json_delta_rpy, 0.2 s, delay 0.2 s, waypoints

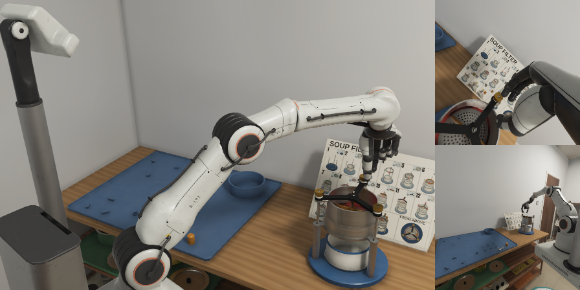R 798 -168 312, -1 0 -100, 92 40 -1, 43, tips 21 34 177, 33 98 178, 9 99 178, -14 57 94, -30 56 85. Base. Camera -442 -795 1036, 63 65 -42, 71 -71 -4

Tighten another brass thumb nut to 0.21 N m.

{"arm": {"position": {"x": 29.0, "y": 26.3, "z": -11.5}, "rotation": {"roll": 0.4, "pitch": -0.3, "yaw": 9.1}, "thumb": {"thumb_x": -0.2, "thumb_y": -0.8, "thumb_z": 0.0}, "index": {"index_x": 0.0, "index_y": 0.5, "index_z": 0.0}, "middle": {"middle_x": 0.4, "middle_y": 0.4, "middle_z": -0.3}, "ring": {"ring_x": -0.1, "ring_y": 0.4, "ring_z": -0.3}, "little": {"little_x": -0.2, "little_y": -0.4, "little_z": -0.6}}, "base": {"forward": 0.0, "left": -0.7, "turn_left": 0.0}}
